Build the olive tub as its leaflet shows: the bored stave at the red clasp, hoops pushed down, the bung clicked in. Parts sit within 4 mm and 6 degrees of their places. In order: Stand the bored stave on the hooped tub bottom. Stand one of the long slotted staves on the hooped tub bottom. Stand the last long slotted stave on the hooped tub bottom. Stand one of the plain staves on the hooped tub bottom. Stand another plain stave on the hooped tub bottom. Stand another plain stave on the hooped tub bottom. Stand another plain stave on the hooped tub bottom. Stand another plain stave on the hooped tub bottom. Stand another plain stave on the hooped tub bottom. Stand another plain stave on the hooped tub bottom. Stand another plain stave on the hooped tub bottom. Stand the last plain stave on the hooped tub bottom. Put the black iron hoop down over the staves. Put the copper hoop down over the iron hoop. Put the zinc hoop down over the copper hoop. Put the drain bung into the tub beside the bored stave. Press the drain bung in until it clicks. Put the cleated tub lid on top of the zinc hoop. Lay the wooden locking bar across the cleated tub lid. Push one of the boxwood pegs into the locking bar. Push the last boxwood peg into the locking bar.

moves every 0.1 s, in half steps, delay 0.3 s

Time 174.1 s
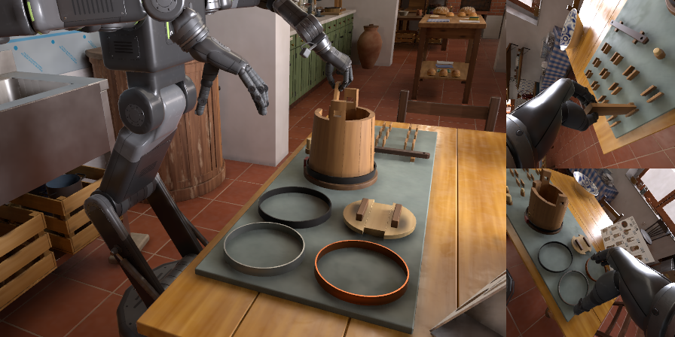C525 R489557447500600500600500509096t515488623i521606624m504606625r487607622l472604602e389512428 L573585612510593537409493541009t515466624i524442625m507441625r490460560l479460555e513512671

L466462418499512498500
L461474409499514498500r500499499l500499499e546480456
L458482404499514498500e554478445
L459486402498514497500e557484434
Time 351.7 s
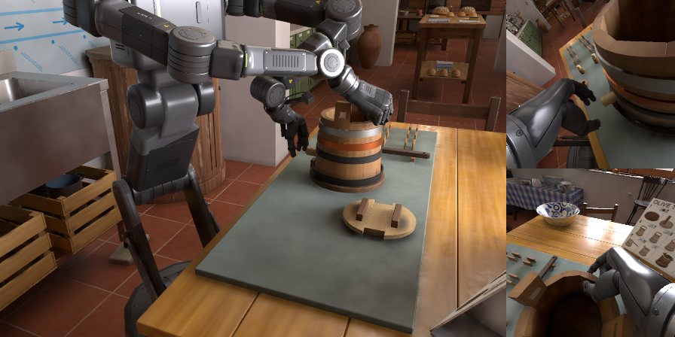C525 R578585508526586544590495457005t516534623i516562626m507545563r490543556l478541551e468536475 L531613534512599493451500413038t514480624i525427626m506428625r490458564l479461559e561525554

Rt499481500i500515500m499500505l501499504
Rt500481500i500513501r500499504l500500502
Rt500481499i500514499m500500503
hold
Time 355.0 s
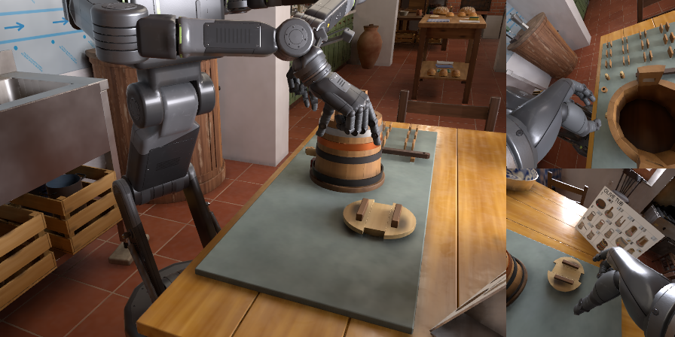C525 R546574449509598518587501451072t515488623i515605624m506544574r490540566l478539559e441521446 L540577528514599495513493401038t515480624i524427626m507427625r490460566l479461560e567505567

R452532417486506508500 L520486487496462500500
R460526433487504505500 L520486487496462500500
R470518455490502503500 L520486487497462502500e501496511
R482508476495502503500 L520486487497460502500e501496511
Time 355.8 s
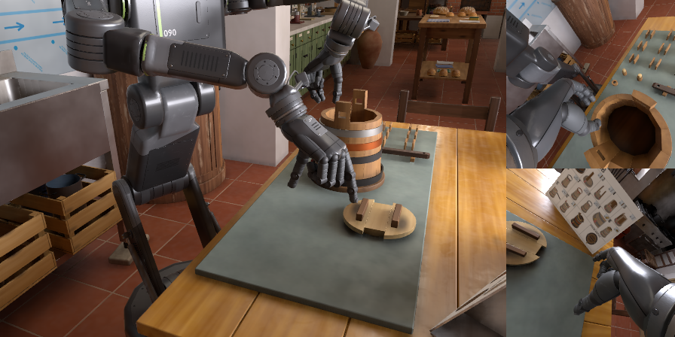C525 R530587419500600500585500447072t515488623i515605624m506544574r490540566l478539559e432524442 L549573522513599498561490421038t515480624i524427626m507427625r490460566l479461560e569504574

L522486486497462502500
L523486487497460502500
L523486487497462502500
L522486486497462502500
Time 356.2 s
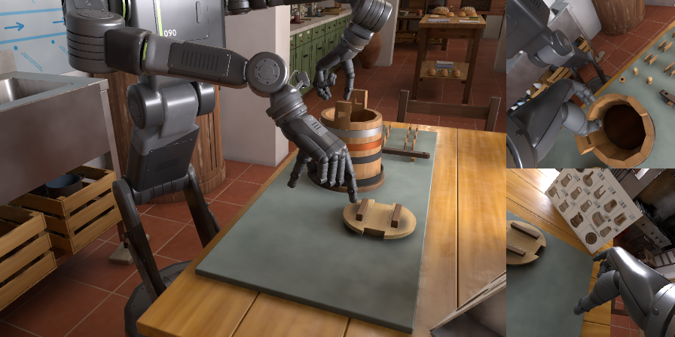C525 R530587419500600500584500446072t515488623i515605624m506544574r490540566l478539559e432524442 L555570519512599499583489445038t515480624i524427626m507427625r490460566l479461560e569504577

L522486486498462501500e500494512
L524484486498460501500e500490512
L524484486497460502500
L523484485497460502500
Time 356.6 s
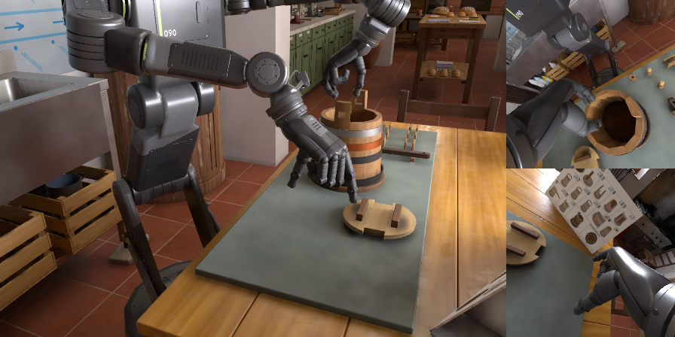C525 R530587419500600500584500446072t515488623i515605624m506544574r490540566l478539559e432524442 L559567517511599500594490467038t515480624i524427626m507427625r490460566l479461560e570505580

L523486485497462502500
L523484485497462502500
L524484486497462502500
L524484486498460501500
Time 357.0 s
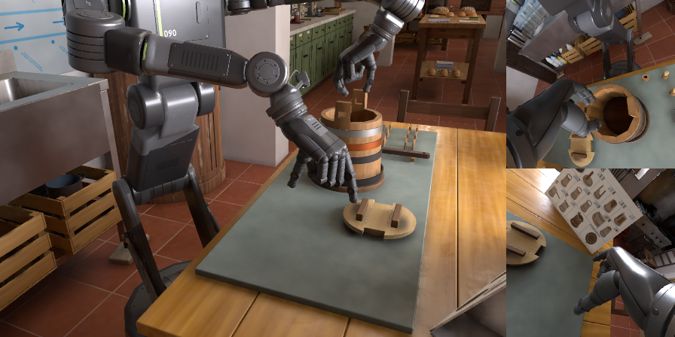C525 R530587419500600500584500446072t515488623i515605624m506544574r490540566l478539559e432524442 L565565513509600502600491499038t515480624i524427626m507427625r490460566l479461560e570504582

L524484486498460501500
L524484486497462502500e500494509
L526484485497462502500e499490507
L525484484497460502500
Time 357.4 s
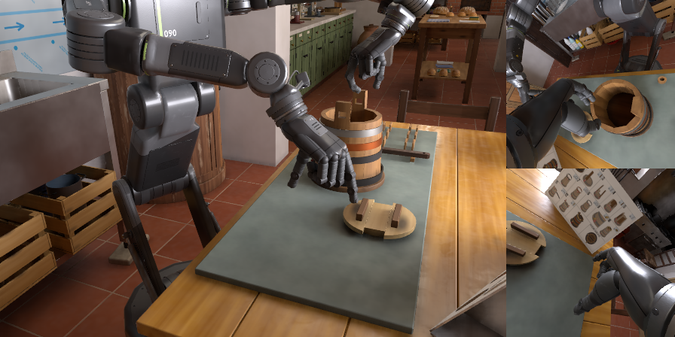C525 R530587419500600500584500446072t515488623i515605624m506544574r490540566l478539559e432524442 L571562510506600502596493527038t515480624i524427626m507427625r490460566l479461560e570504585

L523484485497460504500
L524482486497462504500
L525484488497462502500
L524484486497462502500
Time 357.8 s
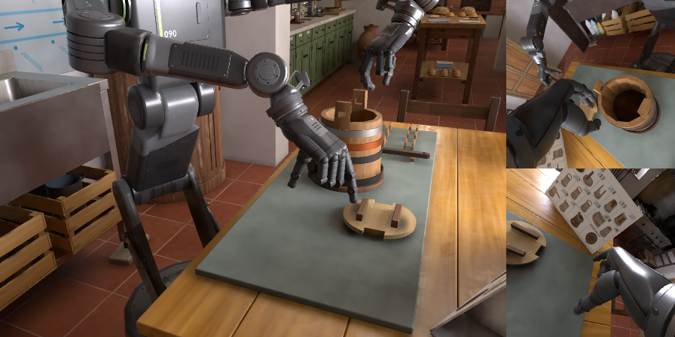C525 R530587419500600500584500446072t515488623i515605624m506544574r490540566l478539559e432524442 L577559507504600502585496553038t515480624i524427626m507427625r490460566l479461560e570503587

L523484487497464502500
L519488489498470501500
L514490492498478501500
hold
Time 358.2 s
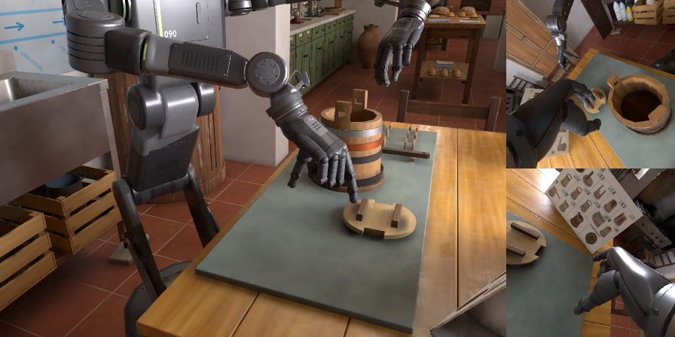C525 R530587419500600500584500446072t515488623i515605624m506544574r490540566l478539559e432524442 L583556504501600500567499574038t515480624i524427626m507427625r490460566l479461560e570503590

L499496498500496500500e500492496
hold
hold
hold
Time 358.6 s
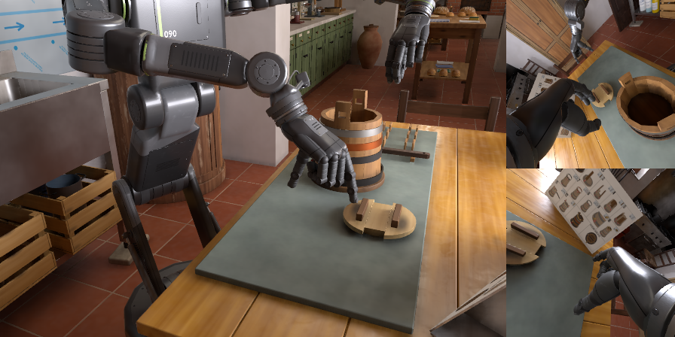C525 R530587419500600500584500446072t515488623i515605624m506544574r490540566l478539559e432524442 L586554502500600499554501584038t515480624i524427626m507427625r490460566l479461560e570503591

hold
hold
hold
hold
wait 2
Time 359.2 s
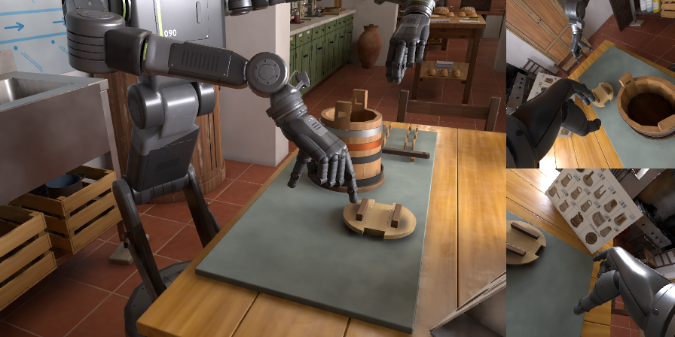C525 R530587419500600500584500446072t515488623i515605624m506544574r490540566l478539559e432524442 L586555502500600500554500584038t515480624i524427626m507427625r490460566l479461560e570502591

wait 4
B499507505
B498519513
B497533523
B495543530
B494549534
B494549534
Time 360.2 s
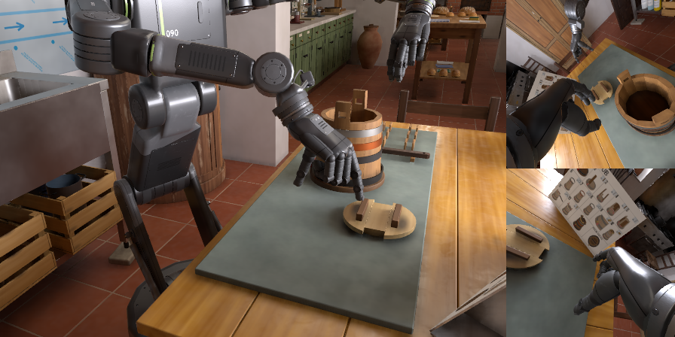C525 R533587421500600501585500448072t515488623i515605624m506544574r490540566l478539559e436524444 L588554505500600500552500585038t515480624i524427626m507427625r490460566l479461560e571502595

B495543530
B496531522
B498517512
L487494489
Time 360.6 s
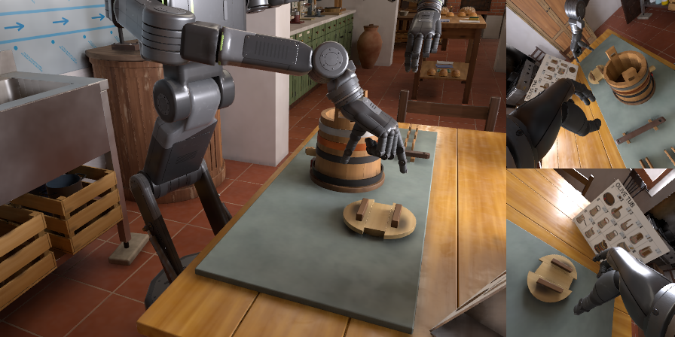C525 R563587449500600500590500457072t515488623i515605624m506544574r490540566l478539559e459524458 L609555539499600499543501590038t515480624i524427626m507427625r490460566l479461560e580502621

hold
hold
hold
hold
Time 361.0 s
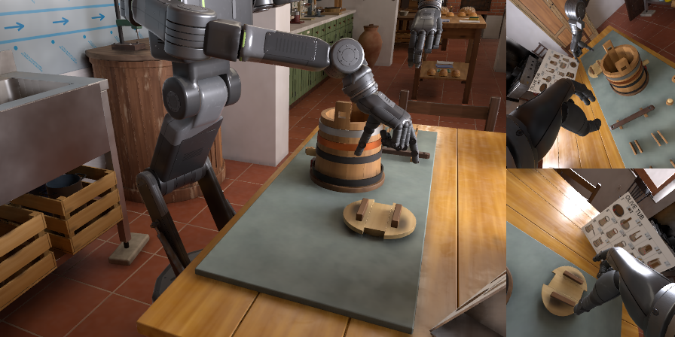C525 R569587456500600500591500459072t515488623i515605624m506544574r490540566l478539559e468524465 L612554547500600499540501591038t515480624i524427626m507427625r490460566l479461560e584501632

hold
hold
hold
hold
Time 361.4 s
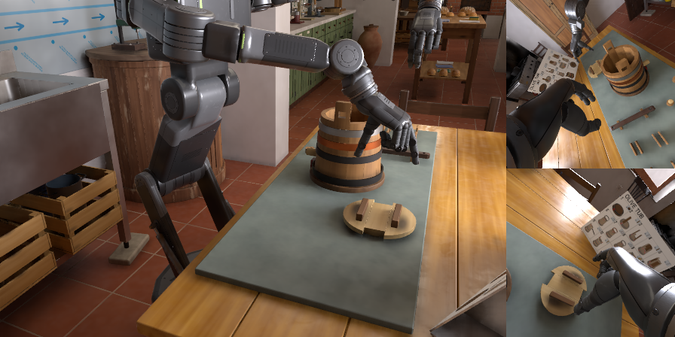C525 R570587456500600500591500460072t515488623i515605624m506544574r490540566l478539559e469524465 L613555547500600500540501592038t515480624i524427626m507427625r490460566l479461560e583502632

hold
hold
hold
hold
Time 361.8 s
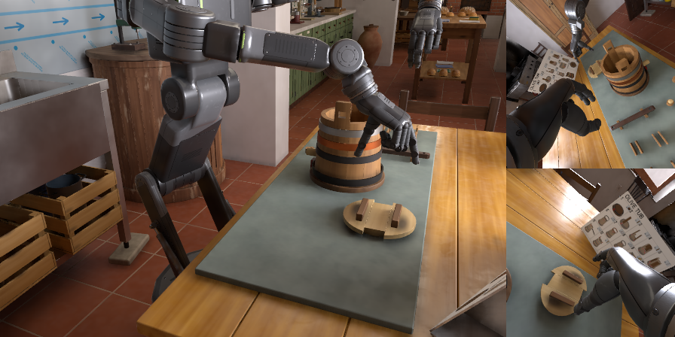C525 R569587456500600500591500459072t515488623i515605624m506544574r490540566l478539559e469524465 L613554547500600500540500591038t515480624i524427626m507427625r490460566l479461560e583502632

hold
hold
hold
hold
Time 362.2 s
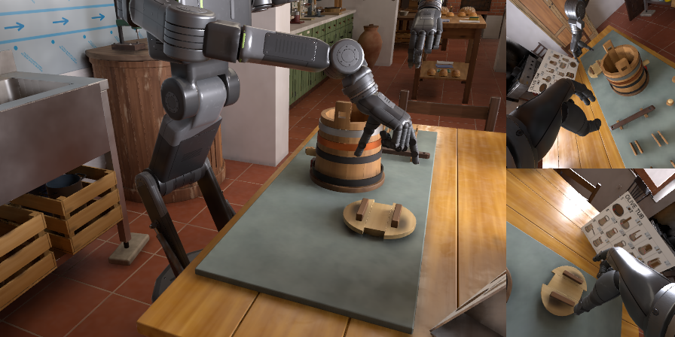C525 R570587456500600500591500460072t515488623i515605624m506544574r490540566l478539559e469524465 L613555547500600499540501591038t515480624i524427626m507427625r490460566l479461560e583502632

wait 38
R496512500
R494530497
R495554496
R496568493499500498500
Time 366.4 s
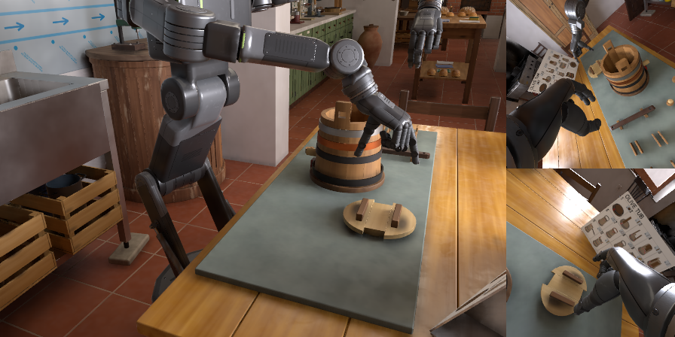C525 R570587456500600500591500459072t515488623i515605624m506544574r490540566l478539559e469524465 L613555547500600500540501591038t515480624i524427626m507427625r490460566l479461560e583502632

R495578496
R496574497
R497560499
R497542499
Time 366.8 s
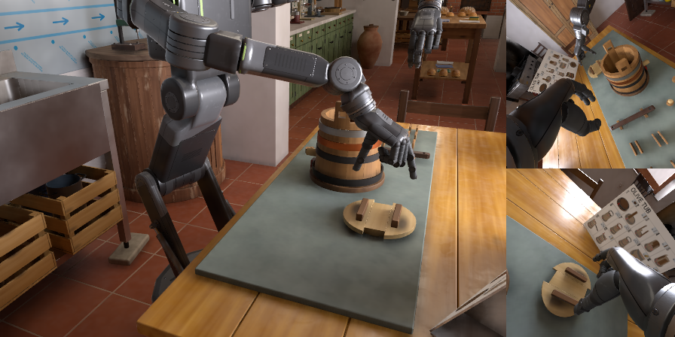C525 R569597455500600500591500460072t515488623i515605624m506544574r490540566l478539559e470529467 L613555547500600499540501591038t515480624i524427626m507427625r490460566l479461560e583502632

R498520501
hold
hold
R496498500
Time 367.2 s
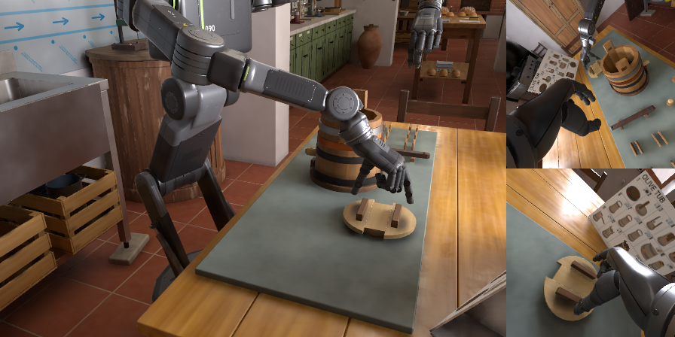C525 R569609455500600500591500460072t515488623i515605624m506544574r490540566l478539559e472536470 L613555547500600500540500591038t515480624i524427626m507427625r490460566l479461560e583502632

hold
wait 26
R496514500t500505502i500489502
R497530499t500510502
R498538501500502500500t500511501
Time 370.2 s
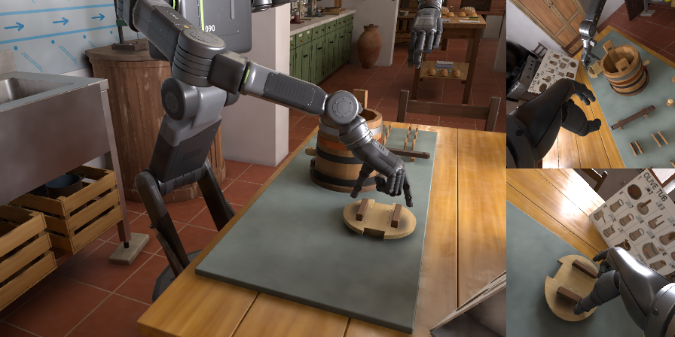C525 R569611455500600500591500460072t515488623i515605624m506544574r490540566l478539559e472537470 L613555547500600500540501591038t515480624i524427626m507427625r490460566l479461560e583502632

R498532501t500503501i500497501
R497520502t500505502i500493501m500500498r500500498l501500499
Rt501507503m500500497r500500497l501500498
R497502499t501509502i501491501m500500497
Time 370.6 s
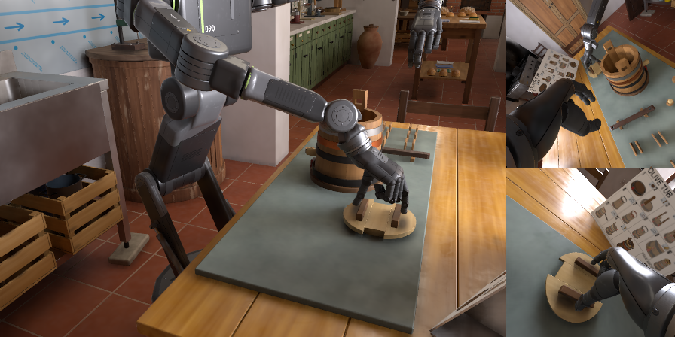C525 R569616455500600500591500459059t514495624i515595626m506544574r490540566l478539559e473539472 L613555547500600500540500591038t515480624i524427626m507427625r490460566l479461560e583502632

Rt501510502i501491501m500500497r500500497l500500497
Rt501512502i501490501m500500497r500500497
Rt500513502i500488501m500500497l500500498
Rt500514502i500487501m500500497r500500497l500501498
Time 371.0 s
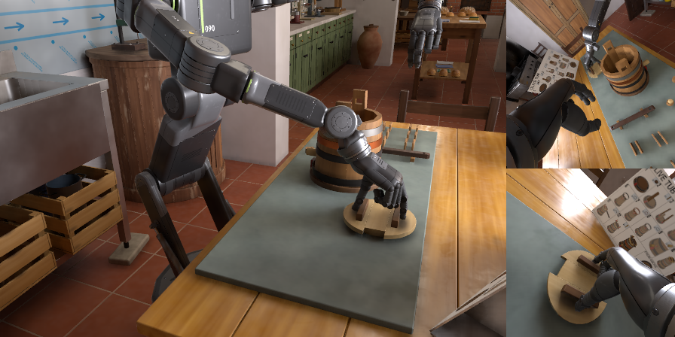C525 R569619455500600500591500459061t514493625i515595626m506544572r490540564l479539558e474541474 L613554547500600499540501591038t515480624i524427626m507427625r490460566l479461560e583502632

R497498502t500515502i500485501m500500497l500501498
R497482502
R497464502t500516502i501482501m500500497r499501498l500501498
R500444504
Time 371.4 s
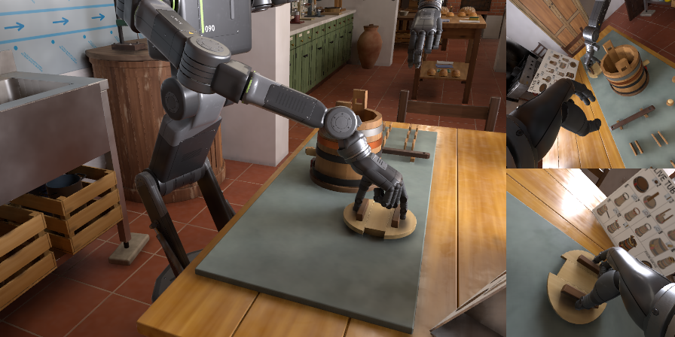C525 R569619455501600500591499459059t515495625i515594626m506544568r491540561l479540555e474541474 L613555547500600499540501591038t515480624i524427626m507427625r490460566l479461560e583502632

R500434512498500501500
R501418527495502503500t500517502m500501498r500501498l500501498
R504408539492502502500
R507402546490502503500
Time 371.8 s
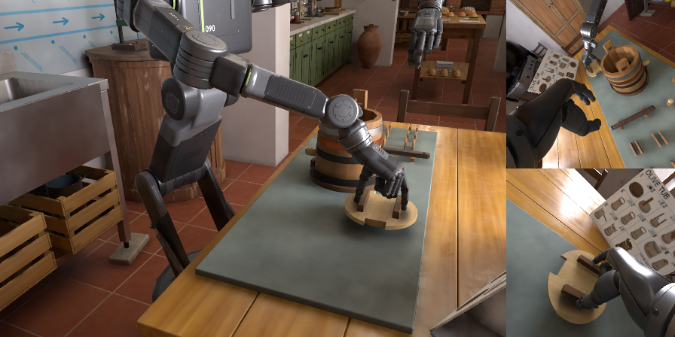C525 R569612456500600499591500459058t514496625i515594626m506544564r490541558l478541552e473538471 L613555547500600500540500591038t515480624i524427626m507427625r490460566l479461560e583502632

R507404549490502506500r500502499
R509404552491504505500
R510404554491504505500
R510406554491502505500
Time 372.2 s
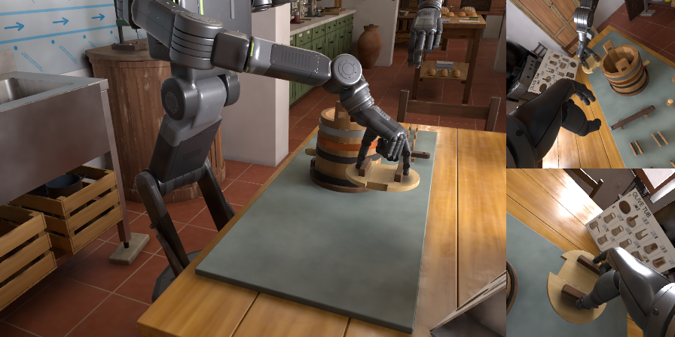C525 R571593463498600493590499457059t514496625i515594626m506545563r490541556l478542551e472528468 L613554547500600499540501591038t515480624i524427626m507427625r490460566l479461560e583502633

R509408557490502506500
R507408562492502507500
R503414567492502507500
R497418573492504507500
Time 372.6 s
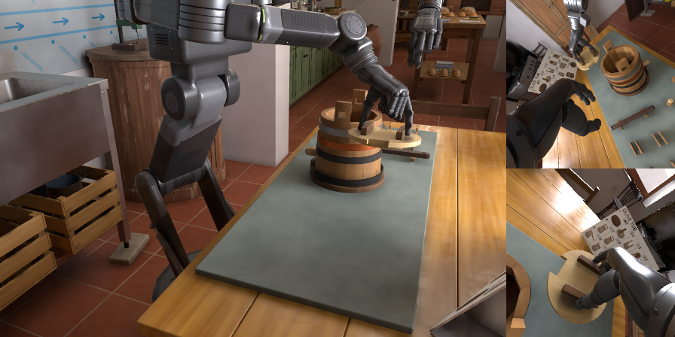C525 R573574474495599487589499455059t514496625i515594626m506545563r490543556l478542551e476517469 L613555547500600500540500591038t515480624i524427626m507427625r490460566l479461560e583502632

R489428579490504508500
R480436587490502508500
R473450591490502506500
R466468595488502507500e534478541
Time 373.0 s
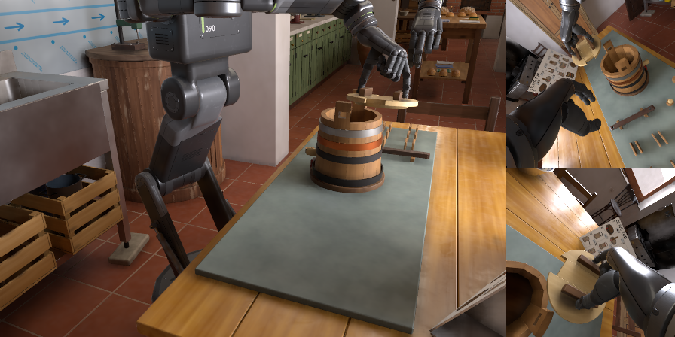C525 R573559486491598481589500454059t514496625i515594626m506545563r490543556l478542551e483506474 L613555547500600500540500591038t515480624i524427626m507427625r490460566l479461560e583502632

R460490593486502508500
R465526577486502508500e537514541
R476554552488502507500e532542533
R486560528491502505500e524550523
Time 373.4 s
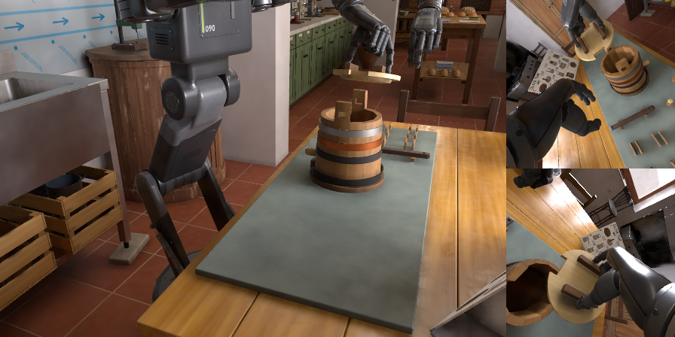C525 R567549507485595473588500452059t515496625i515594626m506545563r490543556l478542551e489498481 L613554547500600499540501591038t515480624i524427626m507427625r490460566l479461560e583502632

R494548510493500504500e517534518
R497526502e508516510
hold
hold
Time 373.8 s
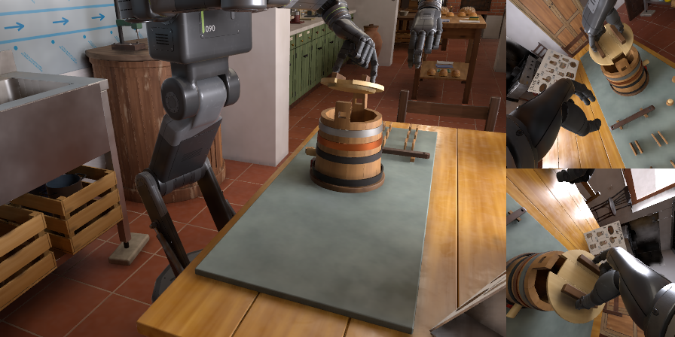C525 R563559517481592465587499451059t515496625i515594626m506545563r490543556l478542551e495504488 L613554547500600499540501591038t515480624i524427626m507427625r490460566l479461560e583502632

R497494499
hold
hold
hold
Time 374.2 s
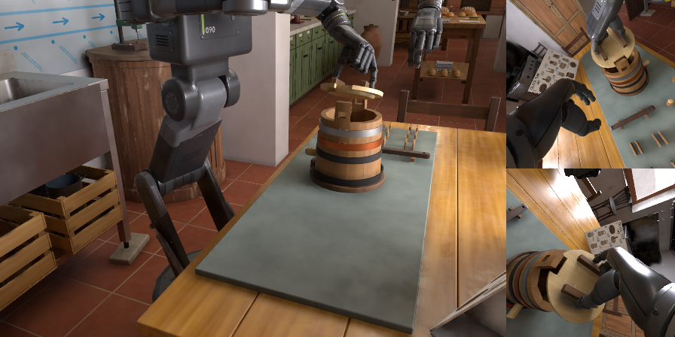C525 R563561517481591464587499451059t515496625i515594626m506545563r490543556l478542551e496506489 L613554547500600499540500591038t515480624i524427626m507427625r490460566l479461560e583502632

R499498498
hold
hold
R496496500
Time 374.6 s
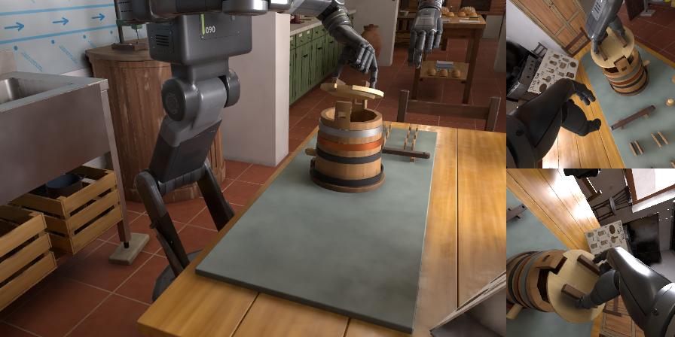C525 R563562516481591464587500451059t515496625i515594626m506545563r490543556l478542551e496506489 L613555547500600500540501591038t515480624i524427626m507427625r490460566l479461560e583502632

hold
R496500500498502501500
R497504502492504502500e510512513
R496514505492502502500e513528516
R497524504e508536510
R500526509
